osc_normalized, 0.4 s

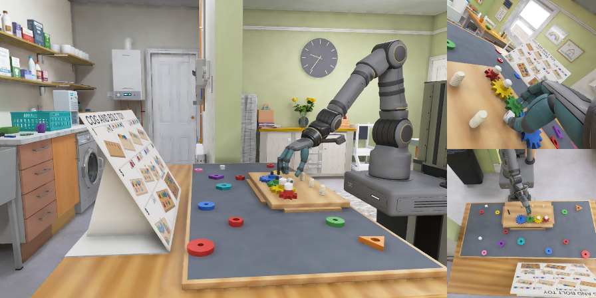R 467 145 72, 25 16 -96, 91 31 29, 29, tips 13 18 104, 18 60 105, 3 60 105. Base. Camera 753 986 265, -10 -98 -14, -100 10 1

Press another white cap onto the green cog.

[0.005, 0.006, -0.098, 0.000, 0.000, 0.000, 0.28, 0.000, 0.000, 0.000, 0.000, 0.000, 0.000, 0.000, 0.000, 0.000, 0.000, 0.000, 0.000]
